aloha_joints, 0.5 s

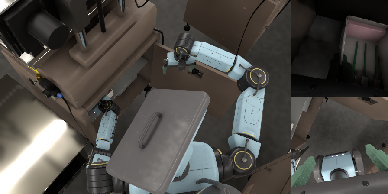R joints 94 28 -85 89 -87 97 -118, 484 -117 819, 0 0 -100, 0 -100 0, 110. L joints 19 7 -21 61 -39 -58 83, 541 321 444, 55 56 -62, 72 -69 2, 4. Torso joints 66. Camera -146 138 1995, 40 -7 -91, -12 -99 3
[0.330, 0.128, -0.364, 1.059, -0.689, -1.016, 1.449, 0.04, 1.640, 0.486, -1.479, 1.556, -1.511, 1.695, -2.065, 1.00, 0.066]

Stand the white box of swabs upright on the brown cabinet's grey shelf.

[0.340, 0.130, -0.367, 1.028, -0.690, -0.991, 1.455, 0.04, 1.640, 0.485, -1.479, 1.555, -1.511, 1.695, -2.065, 1.00, 0.066]
